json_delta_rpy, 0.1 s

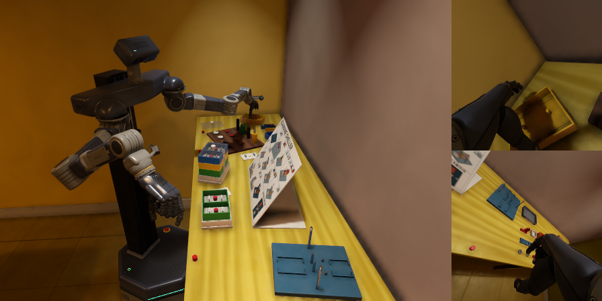R 546 -504 243, 3 -24 -97, 99 14 -1, 39, tips 15 9 124, 15 84 125, 6 43 74, -10 40 66, -22 39 60. L 279 841 60, -1 13 -99, 6 -99 -13, 96, tips 15 30 112, 21 -123 114, 4 -123 116, -13 -122 112, -28 -116 94. Base. Camera 998 -1007 795, -40 79 -46, 89 45 -2

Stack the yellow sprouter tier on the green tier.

{"left": {"position": {"x": 0.4, "y": -0.2, "z": -8.0}, "rotation": {"roll": -0.1, "pitch": -0.6, "yaw": 0.0}, "thumb": {"thumb_x": -0.1, "thumb_y": -2.2, "thumb_z": 1.0}}}
